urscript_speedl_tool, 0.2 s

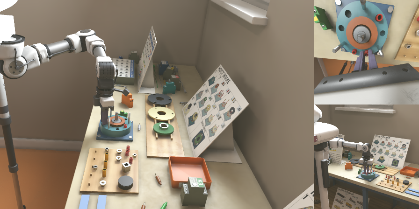R -154 621 1033, 0 100 0, 40 0 -92, 12. Base. Camera 684, 5 45 89, 99 -11 0

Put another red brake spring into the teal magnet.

speedl(in_tool([0.000, 0.000, 0.013, 0.00, 0.00, 0.00]), a=5)
rq_move(214)
set_base([0.000, 0.000, 0.00])
